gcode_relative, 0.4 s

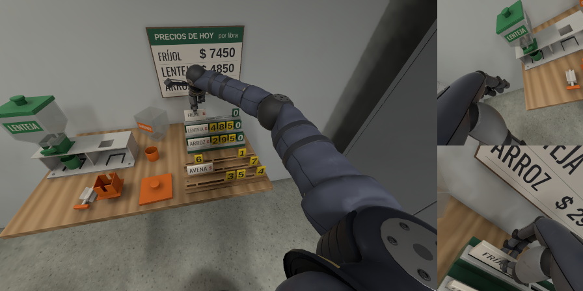R 775 -300 969, 3 -1 -100, 94 -35 3, 3, tips 15 38 124, 24 56 125, 6 57 125, -10 42 56, -22 42 51. L 498 354 1146, 0 0 -100, -100 0 0, 96, tips 15 12 123, 21 -106 124, 4 -106 125, -13 -107 122, -28 -104 102. Base. Head -31 41. Camera 123 -43 1347, 65 -39 -65, -51 -86 0

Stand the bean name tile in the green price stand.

T1 G91 G1 X0.3 Y-0.3 Z-10.0 A0.0 B0.0 C0.0 S0.0
